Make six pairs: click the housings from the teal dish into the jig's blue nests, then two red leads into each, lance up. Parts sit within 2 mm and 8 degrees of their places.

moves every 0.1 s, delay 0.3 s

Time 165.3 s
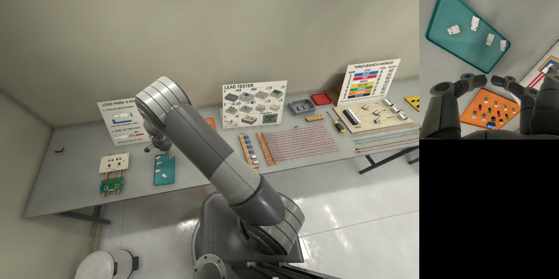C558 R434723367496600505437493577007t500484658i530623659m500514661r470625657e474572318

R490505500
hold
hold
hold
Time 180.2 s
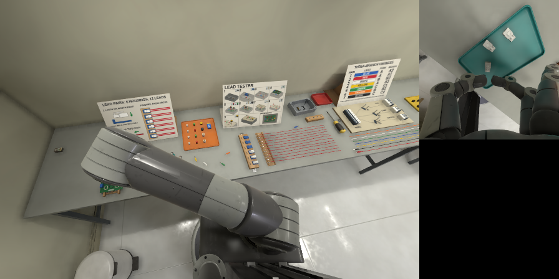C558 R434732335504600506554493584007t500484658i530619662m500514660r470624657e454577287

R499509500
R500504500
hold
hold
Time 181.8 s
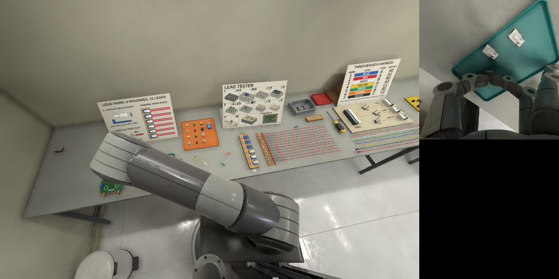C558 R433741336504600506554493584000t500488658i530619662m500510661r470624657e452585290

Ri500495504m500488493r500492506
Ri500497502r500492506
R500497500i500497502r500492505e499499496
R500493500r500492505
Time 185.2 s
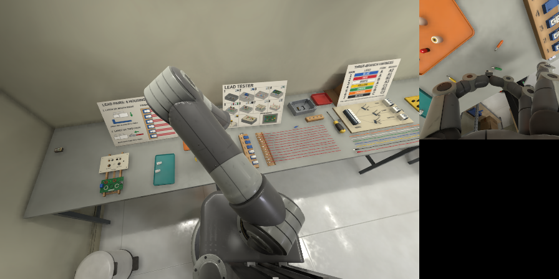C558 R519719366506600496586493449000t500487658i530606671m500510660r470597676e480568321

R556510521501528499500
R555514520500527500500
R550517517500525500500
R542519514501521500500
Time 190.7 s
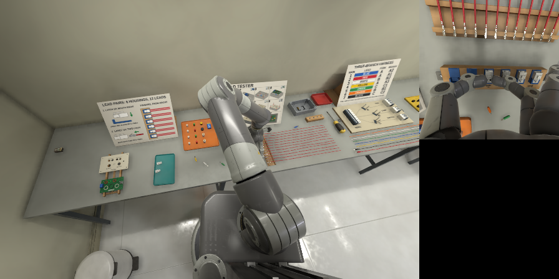C558 R567736383502600493519493402007t500484657i530623659m500514661r470625657e507597350

R450476491499468500500
R444480489500464500500
R442487488500462500500
R442493489499462500500
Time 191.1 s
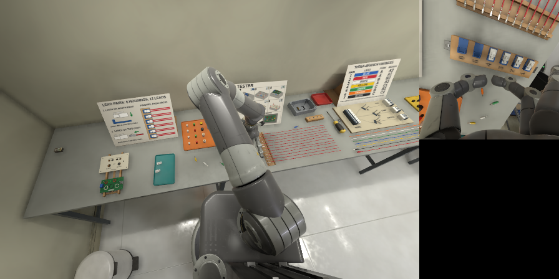C558 R554724381503600494547493412007t500484657i530624657m500514661r470625657e500585344

R442497489499462500500
R442499489499463500500
R443500489500463500500
R443500489500462500500
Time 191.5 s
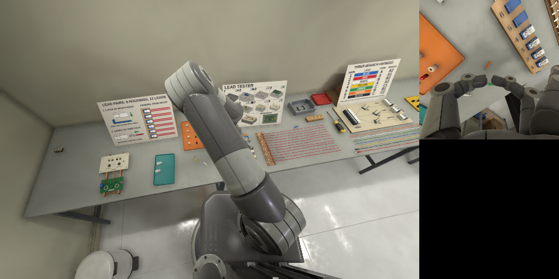C558 R528718376506600497588493454007t500484657i530624657m500514661r470625657e489572331

R442500489500462500500
R442500489500463501500
R442500489499463501500
R443500488499463500500
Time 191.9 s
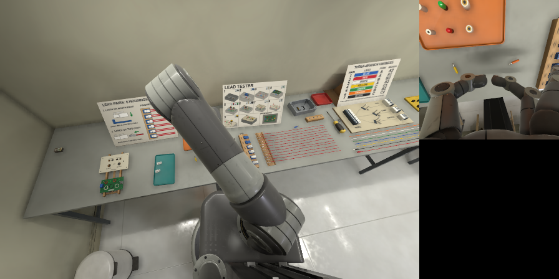C558 R502718371508600501599492511007t500484657i530624657m500514661r470625657e481567321

R443500489500463500500
R443500489500462501500e487502485
R444501489500462501500e488504487
R443504488500463500500e489507491
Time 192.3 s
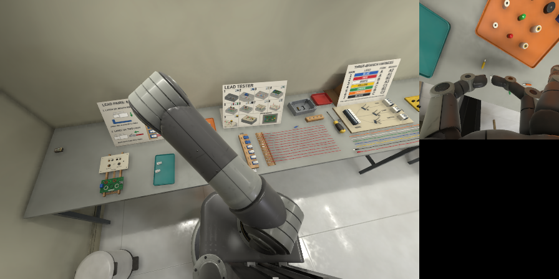C558 R476718366506600504576493565007t500484657i530624657m500514661r470625657e475565312

R443507489500463500500e489511495
R444512490500463501500e489516498
R446519490500465501500
R453521491500470501500
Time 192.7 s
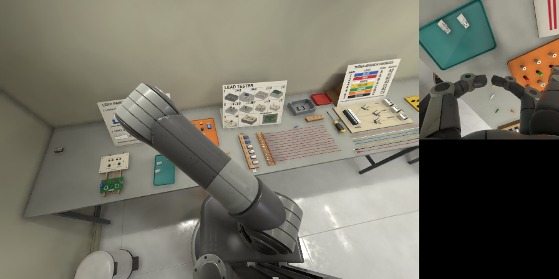C558 R450720362503600507526493596007t500484657i530624657m500514661r470625657e469568306

R464518493500476501500
R478513496500485501500
R491506498500494501500
hold
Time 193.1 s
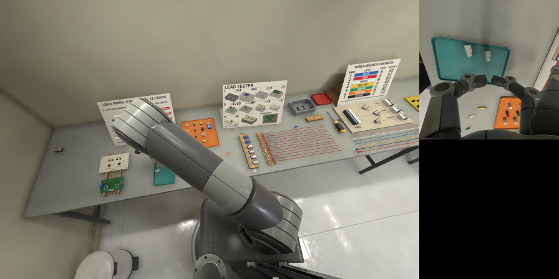C558 R428728357499600507475493597007t500484657i530624657m500514661r470625657e463577306

R501499501
hold
hold
hold
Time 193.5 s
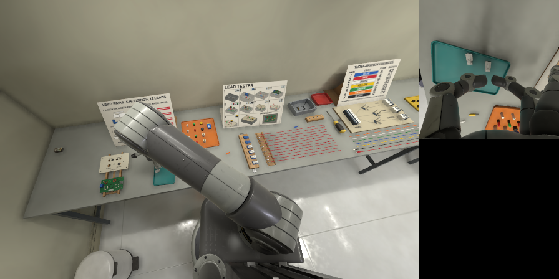C558 R424730357498600506466493594007t500484657i530624657m500514661r470625657e462581307

hold
R498509499
R496519498500499500500
R496522498
R497519500
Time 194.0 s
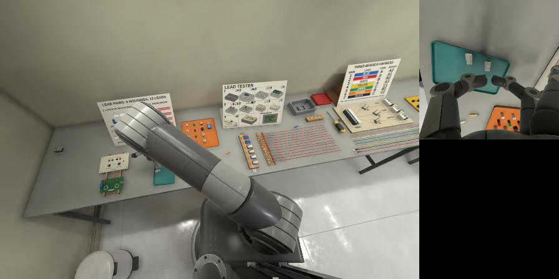C558 R423730357498600506466493594007t500484657i530624657m500514661r470625657e462581307

R499514499
R500510499
hold
R500501500
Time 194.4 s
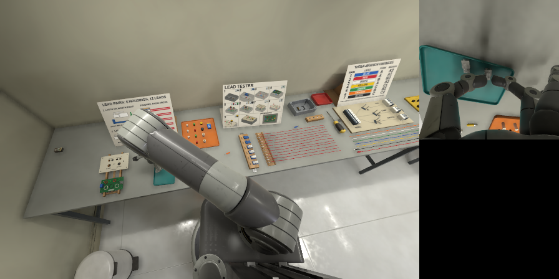C558 R422739356498600506465493594007t500484657i530624657m500514661r470625657e460589308

hold
hold
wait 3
Rt500504500m500494499
hold
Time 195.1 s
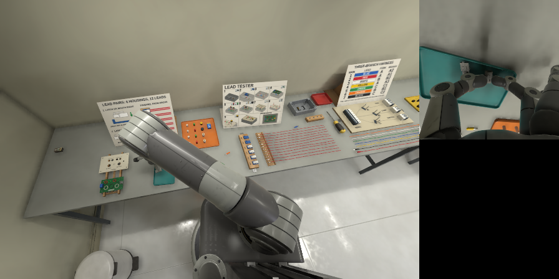C558 R422741356498600506466493594007t500484657i530624657m500514661r470625657e459591309

Rt500504501
Rt500504500m500496500
Rt500500499m500497498
Rt500502497i500495504m500493495r500497503
Rt500505496i500493506m500489493r500493506
Rt500506496i500493506r500491508
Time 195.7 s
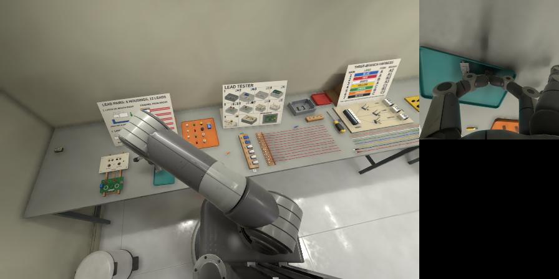C558 R422741356498600506466493594000t500487658i530624657m500510661r470625657e459591309

Rt500507496i500492506m500489494r500492506
Ri500492506r500492506
R500497500i500492506r500493505
R500492500i500492505
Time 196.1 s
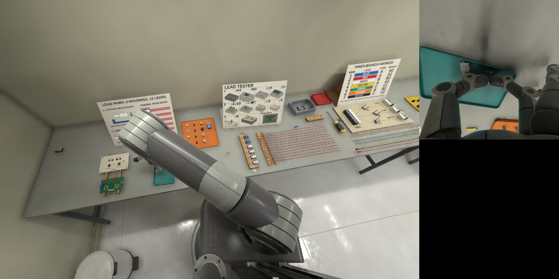C558 R422741356498600506466493594000t500486658i530619662m500509660r470619662e459591309

R500489500i500492505
R501487500i500493504r500501499
R501490500i500492504
hold
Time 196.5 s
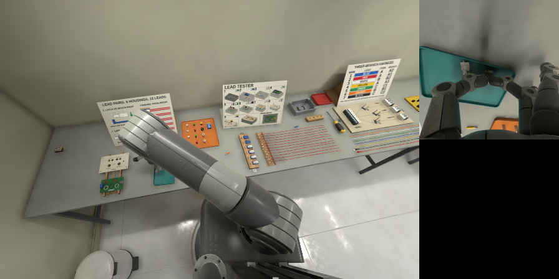C558 R422740356498600506466493594000t500486658i530609669m500509660r470607671e460589309

Ri500495503
Ri500495502
hold
hold
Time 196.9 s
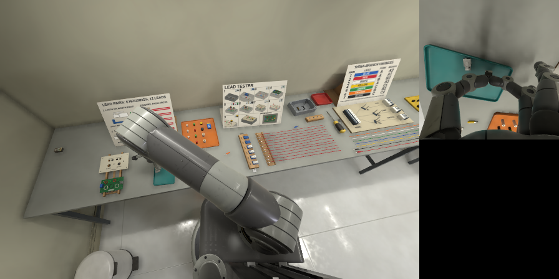C558 R422736356498600506466493594000t500486658i530600674m500509660r470603673e460586308

hold
hold
R502489500500501500500
R506479501500504500500
R517475504500512500500
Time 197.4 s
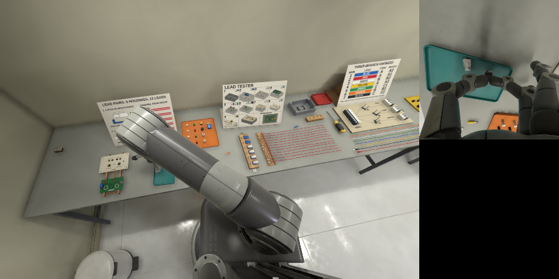C558 R422736356498600506466493594000t500486658i530595676m500509660r470603674e460586308

R531477508500520500500
R543478512500528500500
R552479514500534500500
R554484514500535500500
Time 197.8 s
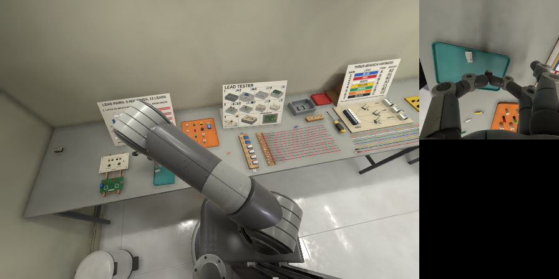C558 R427727358498600507478493597000t500486658i530595676m500509660r470603674e462579307

R554490514499536499500
R555495514499536499500
R555498514500536499500
R555499515500536500500
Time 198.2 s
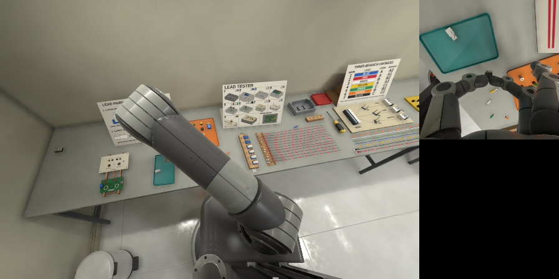C558 R450719363501600507530493595000t500486658i530595676m500509660r470603674e468569307

R555500515500536500500
R555500514500536499500e507504513
R555500514500535499500e507506514
R554500514500535500500e510507517
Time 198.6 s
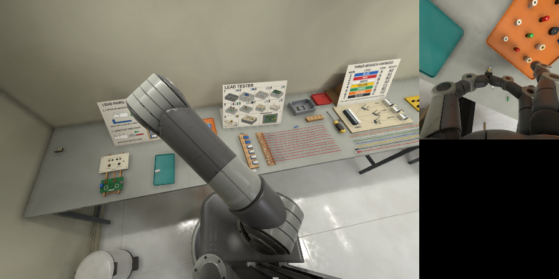C558 R475718370505600505577493564000t500486658i530595676m500509660r470603674e474566312

R555500514500536500500
R555500514500536499500
R555500514500536500500
R554501514500536500500
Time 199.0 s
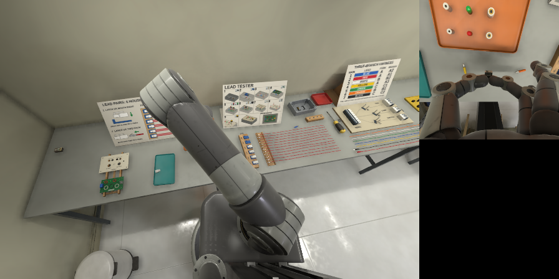C558 R500718376507600501599493513000t500486658i530595676m500509660r470603674e478568319

R555501515500535500500
R555502514500535500500
R555504514500536500500
R556509514500536499500
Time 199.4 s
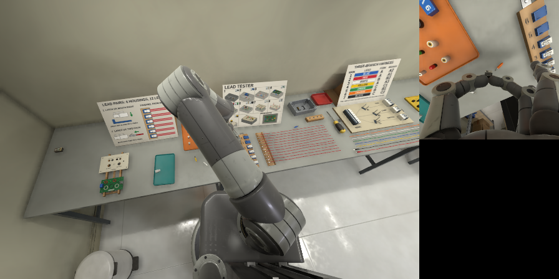C558 R524719382506600497590493457000t500486658i530595676m500509660r470603674e485573328

R555514514500535499500
R550518513500532500500
R543519511501527500500
R529520507501518500500
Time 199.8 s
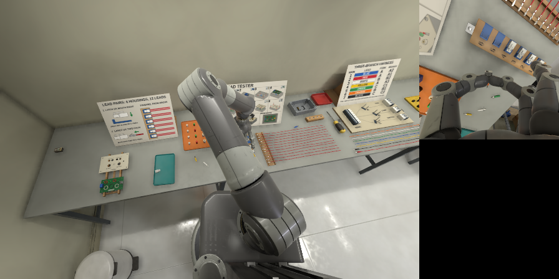C558 R549722388504600493553492416000t500486658i530595676m500509660r470603674e494583340

R514520504501510500500
R505513501
hold
hold
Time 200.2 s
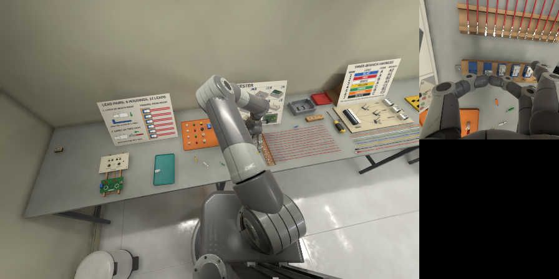C558 R565730392501600492520492402000t500486658i530595676m500509660r470603674e506596350

R499499500
hold
hold
hold
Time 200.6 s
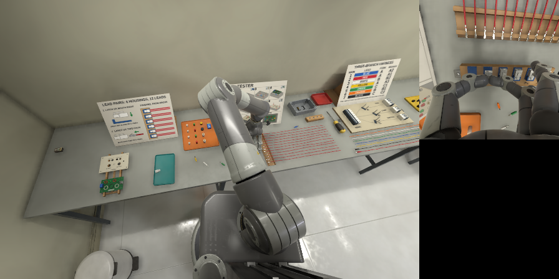C558 R566733392501600493519493402000t500486658i530595676m500509660r470603674e507599351

R500501500
R499503501
R499505501
R500505500
R501505499
R500506500
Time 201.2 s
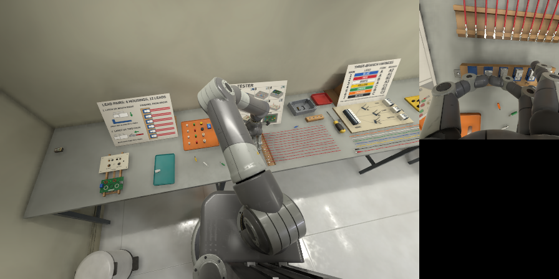C558 R566733392501600493519493402000t500486658i530595676m500509660r470603674e507599351

R500506500
R500505500
R500505500
R500505500
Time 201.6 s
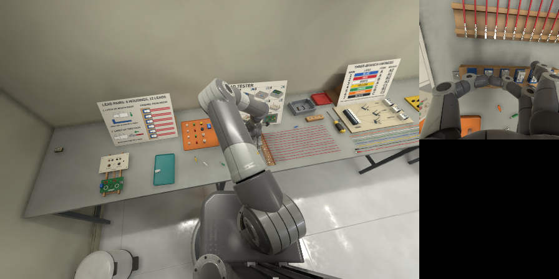C558 R566736393501600493519493402000t500487658i530595676m500509660r470603674e507601351

R500505501
R500505501
hold
hold
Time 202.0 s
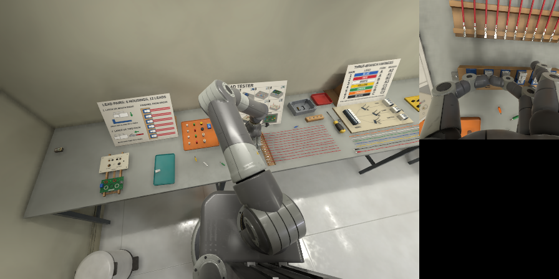C558 R566737393501600493519493402000t500487657i530595676m500510660r470603674e508602352

R501502500
R501500500
R501498500
hold
R501498501
hold
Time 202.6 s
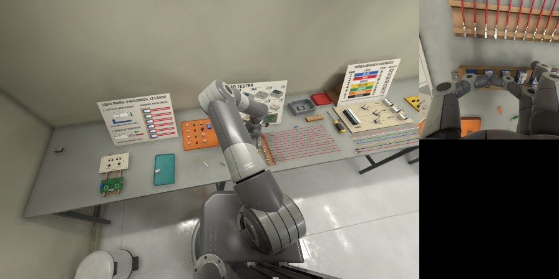C558 R566737392501600493519493402000t500487657i530595676m500510660r470603674e507602351

hold
R500500500
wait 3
Rt500504497m500493496r500503498
Rt500501500m500499500r500501500
Rt500499500m500501500
Rt500497500m500503500
Rt500496500m500504500
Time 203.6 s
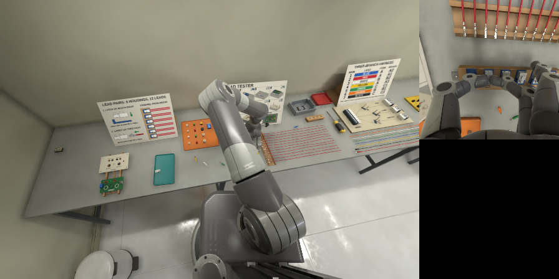C558 R566737392501600493519493402000t500487658i530595676m500510661r470602674e507602351

Rt500497500i500511494m500504500r500508495
Ri500517491r500513491
Ri500517490r500515489
Ri500515490r500510492
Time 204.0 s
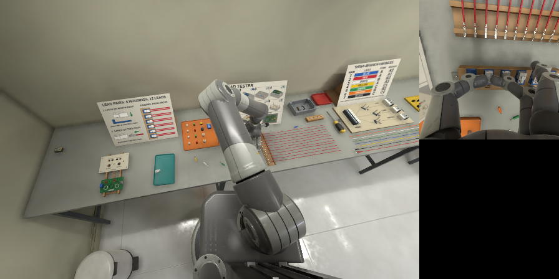C558 R566737392501600493519493402005t500485658i530595676m500513661r470603673e507602351

Ri500513490m500500499
hold
Ri500507495r500505496
R499496500i500504497
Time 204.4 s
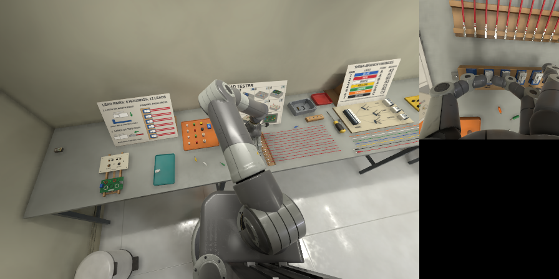C558 R566737392501600493519493402008t500484657i530615664m500514661r470615665e507602351

R498485499500499500500r500505496
R491476497500494500500r500505496
R476473492500484500500i500502498r500505496
R462474487500475499500r500505496
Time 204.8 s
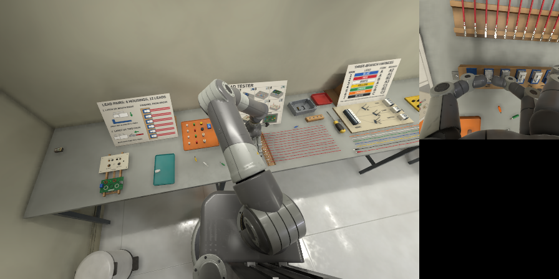C558 R565735392501600493519493402007t500484657i530625657m500514660r470618663e507601351

R450476483499468499500
R445480480499463500500
R443487480499462500500
R443493480499462500500r500502498
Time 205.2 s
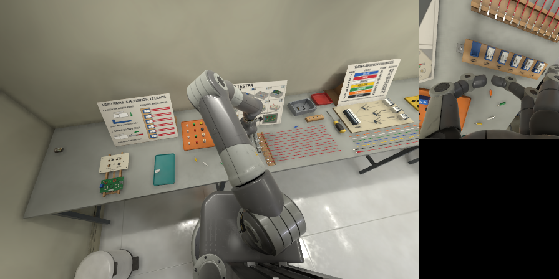C558 R553724388503600495546494412007t500484657i530622659m500514660r470624658e500588345

R442497480499462500500
R443499480499462500500
R443500479500462500500
R443500480500463500500r500503497
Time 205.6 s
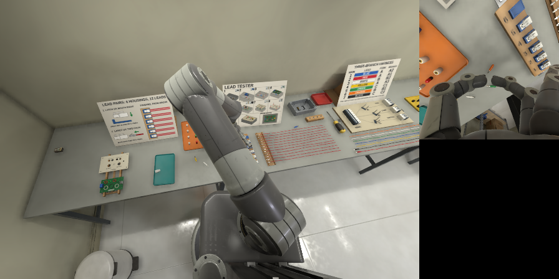C558 R527718379506600497588493453007t500484657i530622659m500514660r470623659e488574332

R443500480500463500500
R443500480499462501500
R443499480499462501500
R443500480500463500500
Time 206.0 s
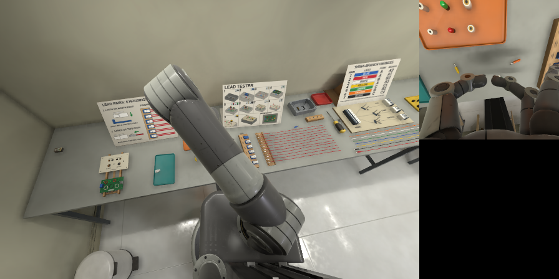C558 R501718371508600501599492511007t500484657i530622659m500514660r470623659e481567320

R443500480500463500500
R443500479500462501500
R443501480500462501500
R444503480500462500500e485507484
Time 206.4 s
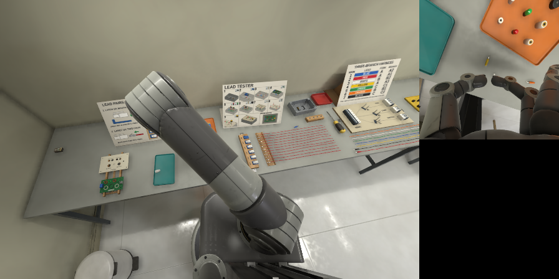C558 R475718362506600505576492565007t500484657i530622659m500514660r470622659e475564310

R443508480500463500500e485511487
R444513481500464501500e486515493
R448519482499465501500
R454521484500469501500
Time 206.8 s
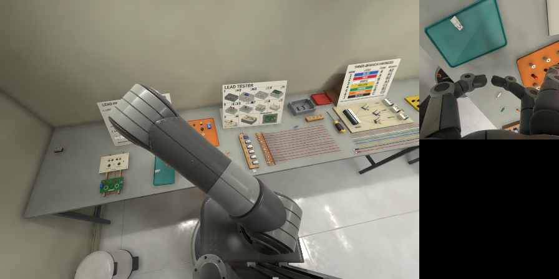C558 R450719353502600507525493596007t500484657i530622659m500514660r470622659e469565302

R465518488500477501500
R478512492500485501500
R491506496500493501500
hold
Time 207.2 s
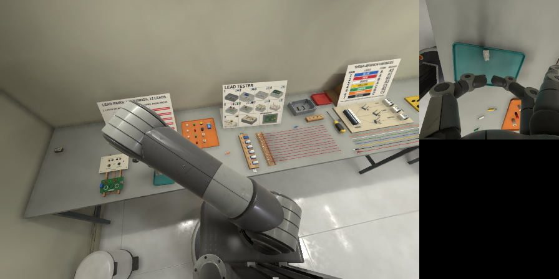C558 R428728345499600507475493597007t500484657i530622659m500514660r470622659e462573300

hold
R500499501500501500500
hold
R501500500
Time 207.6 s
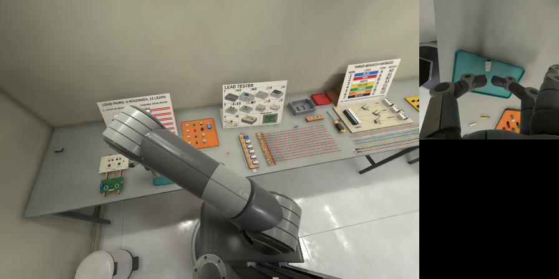C558 R423730344497600506465493594007t500484657i530622659m500514660r470622659e460577300

hold
hold
R498509499500499500500
R495518498
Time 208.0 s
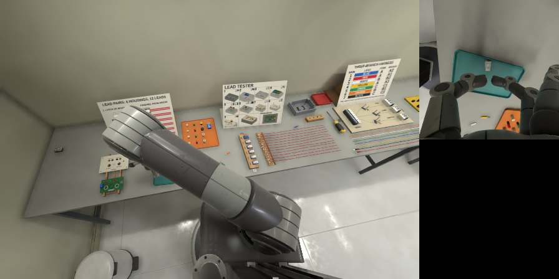C558 R424730344498600507466493594007t500484657i530622659m500514660r470622659e460577300

R495521498500499500500
R497520499
R499515500
R500509500
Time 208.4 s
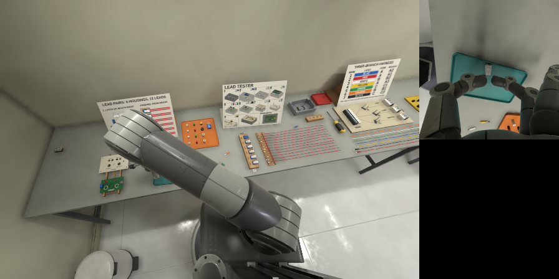C558 R422735343498600506465493593007t500484657i530622659m500514660r470622659e459581301

R500504500
hold
hold
R501500500500499500500
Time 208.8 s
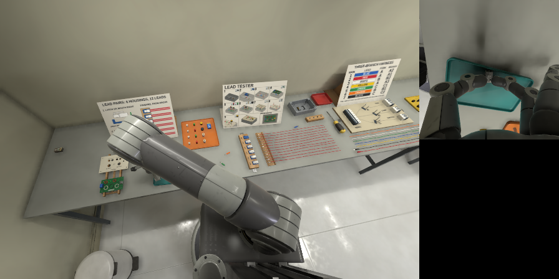C558 R422741343498600506465493593007t500484657i530622659m500514660r470622659e457587302

hold
hold
hold
Rt500505500i500502498m500495500r500502498
hold
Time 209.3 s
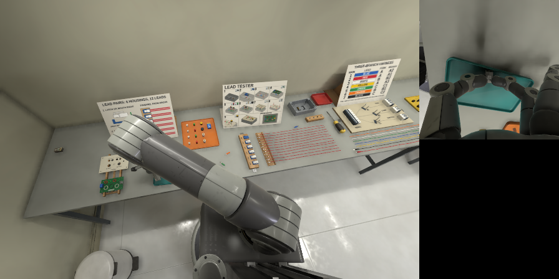C558 R422741343498600506464493593007t500484657i530622659m500514660r470622659e457587302

hold
Rt500504500m500495500r500503497
Rt500500499m500498499
Rt500502498i500501499m500494496r500501499
Rt500505496i500496503m500490493r500497503
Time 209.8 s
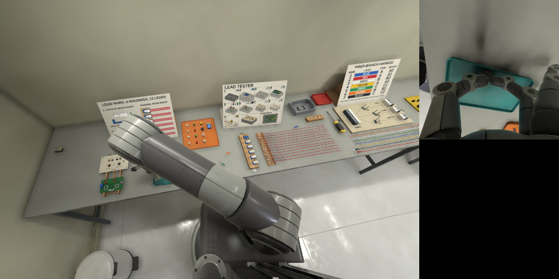C558 R422741343498600506464493593000t500487658i530622660m500511660r470621660e457587302

Rt500506496i500493506m500489493r500493505
Rt500507496i500492506r500492506
Ri500494504m500488493r500492506
R500497500r500492505
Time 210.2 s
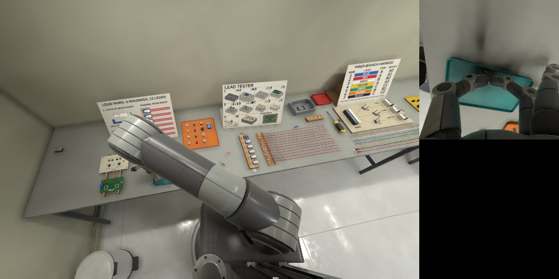C558 R422741343498600506464493593000t500487658i530617663m500510660r470619662e457587302

R500492500i500494504r500492505
R500488500i500493504r500495503
R500487500r500494503
R501490500
